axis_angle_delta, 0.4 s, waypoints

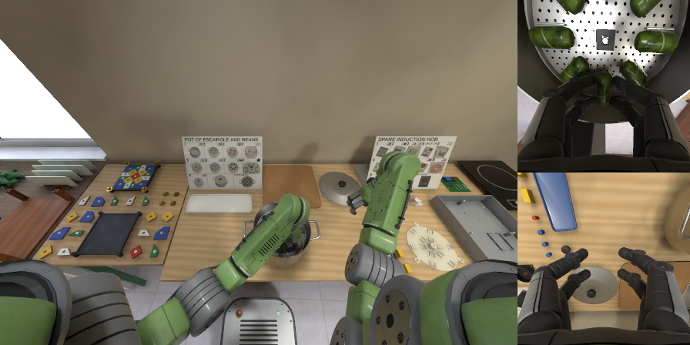R 455 -412 202, 0 0 -100, 0 100 0, 43, tips 18 -30 146, 18 30 146, -18 30 146, -18 -30 146. L 332 -99 133, -7 0 -100, 5 -100 -1, 21, tips 19 18 146, 18 -19 146, -18 -17 146, -18 16 146. Base. Head 0 49. Camera 111 -2 826, 65 0 -76, 0 -100 0

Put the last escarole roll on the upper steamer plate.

right position: 0.0 0.0 0.0; gripper: 4.4; thumb: 0.0 0.0 0.0; index: 0.0 0.1 0.0; middle: 0.0 0.1 0.0; ring: 0.0 0.0 0.0
left position: -0.4 0.1 -0.6; gripper: 0.6; thumb: 0.0 -0.3 -0.1; index: 0.0 0.4 -0.2; middle: 0.0 0.3 -0.1; ring: 0.0 -0.3 -0.1
base: 0.0 0.0 0.0
head: -0.2 0.0
